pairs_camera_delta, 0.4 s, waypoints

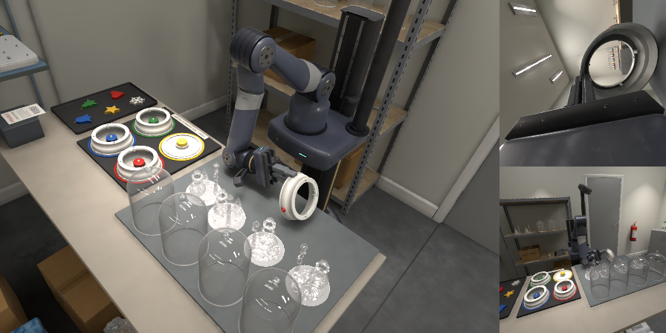R 116 26 951, 71 27 -65, 12 86 49, 3. Base. Camera 763, 8 -75 -65

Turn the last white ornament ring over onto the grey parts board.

position x=-11 y=-8 z=+7 rotation rx=+5.5 ry=-3.5 rz=+4.2 grip=+22 | base forward=+1 left=+0 turn_left=+0.1
